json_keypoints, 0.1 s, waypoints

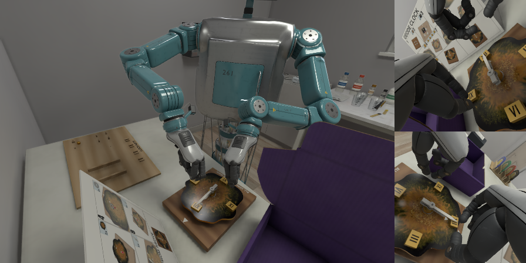R 568 -81 916, -3 -3 -100, 65 76 -4, 10, tips 17 29 107, 18 64 108, 7 43 74. L 543 44 899, 20 14 -97, -94 32 -14, 0, tips 15 -38 124, 16 -56 125, 6 -43 74. Base. Camera 953 16 1288, -85 -18 -50, -24 97 5
{"right": {"points": [570.9, -77.5, 1035.7, 558.2, -92.2, 916.3, 577.5, -69.6, 915.2], "thumb": [17.2, 29.1, 106.8], "index": [17.9, 64.4, 108.0], "middle": [6.6, 43.4, 73.8]}, "left": {"points": [519.3, 26.8, 1014.9, 533.7, 46.8, 897.1, 552.4, 40.4, 900.0], "thumb": [15.3, -38.2, 124.1], "index": [16.3, -55.8, 125.3], "middle": [6.4, -43.4, 73.8]}, "base": [0.0, 0.0, 0.000]}

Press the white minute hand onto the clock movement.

{"right": {"points": [560.8, -136.8, 1037.4, 546.5, -150.3, 918.0, 568.3, -129.5, 916.9], "thumb": [17.2, 28.6, 106.4], "index": [18.4, 64.1, 107.9], "middle": [6.6, 43.5, 73.9]}, "left": {"points": [538.1, 13.1, 1010.8, 538.1, 28.1, 891.3, 556.5, 20.2, 892.0], "thumb": [15.4, -37.7, 124.3], "index": [16.7, -56.0, 125.2], "middle": [6.4, -43.6, 73.8]}, "base": [0.0, 0.4, 0.001]}
